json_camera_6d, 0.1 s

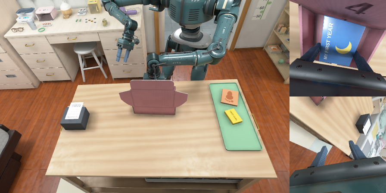R -141 -226 1091, -30 91 29, -49 11 -86, 65. L 60 -27 1004, 9 68 72, -99 -1 13, 95. Base. Camera 867, -9 -63 -77
{"right": {"position": [-0.141, -0.226, 1.091], "rotation": [0.817, 0.400, -0.415, -0.494, 0.113, -0.862], "gripper": 0.065}, "left": {"position": [0.060, -0.027, 1.004], "rotation": [-0.097, 0.729, -0.678, -0.991, -0.010, 0.130], "gripper": 0.095}, "base": [0.000, 0.000, 0.000]}

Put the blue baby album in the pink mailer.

{"right": {"position": [-0.141, -0.226, 1.091], "rotation": [0.817, 0.400, -0.415, -0.494, 0.114, -0.862], "gripper": 0.065}, "left": {"position": [0.061, -0.018, 1.016], "rotation": [-0.098, 0.729, -0.677, -0.991, -0.011, 0.131], "gripper": 0.091}, "base": [0.000, 0.000, 0.000]}
